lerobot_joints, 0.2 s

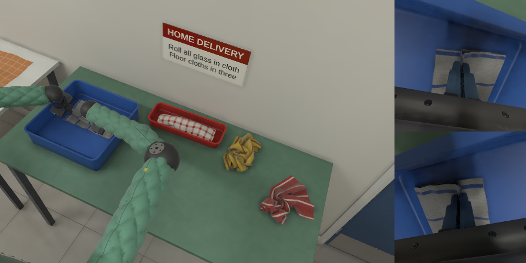R joints 90 -5 -110 73 74 -72 -9, 838 278 891, 35 -9 -93, -93 -7 -35, 2. L joints 89 66 -107 99 66 -61 -43, 822 521 892, 34 13 -93, 93 7 35, 2. Torso joints 714. Camera 115 -472 2140, 58 24 -78, 47 -88 8
{"right_j1.pos": 90.4, "right_j2.pos": -5.0, "right_j3.pos": -110.2, "right_j4.pos": 72.5, "right_j5.pos": 73.7, "right_j6.pos": -72.0, "right_j7.pos": -9.3, "right_grip.pos": 2, "left_j1.pos": 89.3, "left_j2.pos": 65.7, "left_j3.pos": -107.3, "left_j4.pos": 99.0, "left_j5.pos": 66.2, "left_j6.pos": -61.0, "left_j7.pos": -42.6, "left_grip.pos": 2, "t1.pos": 713.9}

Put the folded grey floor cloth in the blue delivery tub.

{"right_j1.pos": 90.2, "right_j2.pos": -5.1, "right_j3.pos": -110.9, "right_j4.pos": 73.8, "right_j5.pos": 72.5, "right_j6.pos": -72.5, "right_j7.pos": -7.1, "right_grip.pos": 3, "left_j1.pos": 88.7, "left_j2.pos": 66.4, "left_j3.pos": -107.6, "left_j4.pos": 100.5, "left_j5.pos": 63.8, "left_j6.pos": -60.9, "left_j7.pos": -40.6, "left_grip.pos": 2, "t1.pos": 714.0}
